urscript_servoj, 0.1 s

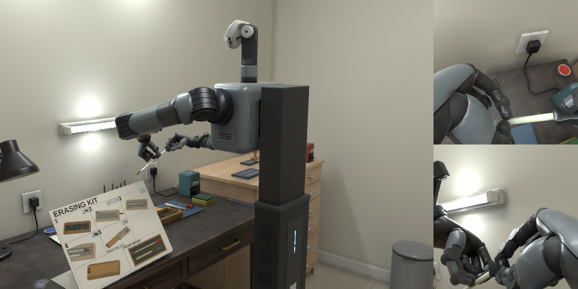R joints 43 68 -74 103 65 24 48, 607 -110 287, 17 86 -47, 84 12 53, 0, tips 15 39 123, 24 56 125, 6 45 63, -14 43 56. L joints 63 39 -69 90 71 -52 82, 616 -40 245, -34 -58 -74, -90 -3 43, 0, tips 16 -37 108, 24 -52 109, 6 -45 64, -14 -42 57. Torso joints 755. Base. Camera -902 1300 696, 64 -75 -19, -76 -65 0
servoj([0.7472, 1.1874, -1.2927, 1.8028, 1.1306, 0.4178, 0.8432]) # right
rq_move(255) # right
set_thumb([0.015, 0.039, 0.123]) # right
set_index([0.024, 0.056, 0.125]) # right
set_middle([0.006, 0.045, 0.063]) # right
set_ring([-0.014, 0.043, 0.056]) # right
servoj([1.0968, 0.6859, -1.2103, 1.5623, 1.2421, -0.9140, 1.4351]) # left
rq_move(255) # left
set_thumb([0.016, -0.037, 0.108]) # left
set_index([0.024, -0.052, 0.109]) # left
set_middle([0.006, -0.045, 0.064]) # left
set_ring([-0.014, -0.042, 0.057]) # left
set_torso([0.755])
set_base([0.000, 0.000, 0.0000])

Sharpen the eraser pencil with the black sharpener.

servoj([0.6981, 1.1951, -1.2023, 1.8621, 1.3036, 0.3013, 0.7496]) # right
set_thumb([0.019, 0.051, 0.119]) # right
set_index([0.023, 0.041, 0.119]) # right
set_ring([-0.013, 0.042, 0.057]) # right
servoj([1.0992, 0.6870, -1.2089, 1.5692, 1.2389, -0.9144, 1.4410]) # left
set_thumb([0.022, -0.056, 0.097]) # left
set_index([0.023, -0.033, 0.094]) # left
set_ring([-0.014, -0.043, 0.057]) # left
set_base([0.000, 0.000, 0.0004])
